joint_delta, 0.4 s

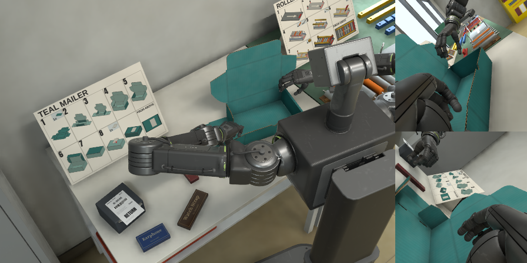R joints 74 63 -101 101 -17 25 74, 504 -159 122, 28 43 -86, 21 84 49, 57, tips 13 4 105, 17 74 106, 3 74 106, -11 74 102, -23 76 91. L joints 95 64 -133 128 26 -6 45, 390 119 100, 11 -29 -95, -43 85 -31, 16, tips 14 -17 91, 14 -56 92, 5 -37 62, -8 -34 55, -18 -33 50. Torso joints 792. Base. Camera -549 598 1391, 61 -22 -76, -39 -92 -5

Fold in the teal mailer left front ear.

R298510679599646292319499t500500500i500499500m500499500r500500500l500499500 L138546770427431547397490t501494500i501508500m500500500r500500501l500500500 B500500500
